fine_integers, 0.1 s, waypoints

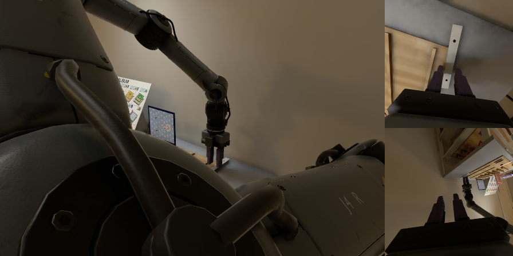R 446 -205 246, 37 79 -50, -91 42 0, 23. L 529 368 36, -1 2 -100, 55 -84 -2, 29. Base. Camera 91 -598 555, 32 88 -34, 94 -34 -1
44570,-20530,24602,-11622,18271,6751,2327,52853,36777,3587,-29925,-8905,108,2946,0,0,0

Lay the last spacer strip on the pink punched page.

44606,-20474,24518,-11623,18273,6751,2327,52861,36780,3669,-29863,-8890,146,2746,-16,14,2
